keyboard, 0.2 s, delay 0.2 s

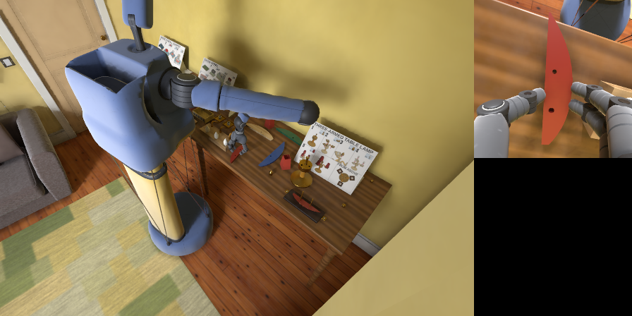R 5 1241 1206, -4 100 2, -84 -5 54, 38, tips 0 -23 176, 15 38 177, -15 37 177. Base. Camera 2082, 0 74 68, 100 0 0

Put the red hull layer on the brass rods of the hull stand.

> r3 x15
